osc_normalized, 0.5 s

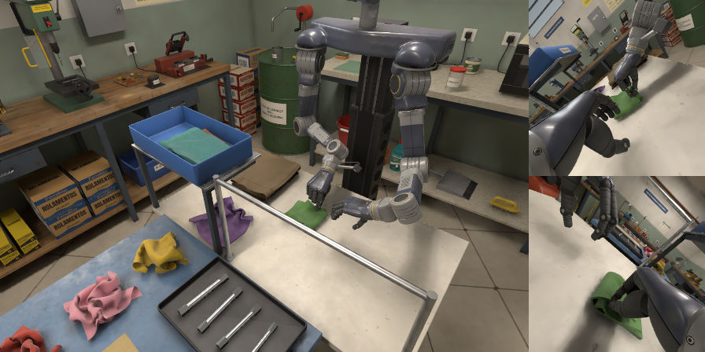R 381 88 37, 31 5 -95, 94 16 31, 0, tips 15 40 126, 16 54 126, 6 45 63, -10 42 56, -22 42 51. L 421 238 94, 1 -31 -95, -3 95 -31, 50, tips 15 -14 124, 21 -79 125, 4 -79 125, -13 -80 122, -28 -82 109. Base. Camera 1137 610 845, -55 -59 -58, -71 70 -5

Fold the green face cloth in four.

[-0.005, -0.003, 0.043, -0.001, -0.014, -0.001, 1.00, 0.000, 0.000, 0.000, 0.000, 0.000, 0.000, 0.000, 0.000, 0.000, 0.000, 0.000, 0.000, 0.000, 0.000, 0.000, 0.000, 0.000, 0.000, 0.000, 0.000, 0.000, -0.03, 0.000, 0.000, 0.000, 0.000, 0.000, 0.000, 0.000, 0.000, 0.000, 0.000, 0.000, 0.000, 0.000, 0.000, 0.000, 0.000, 0.000, 0.000]
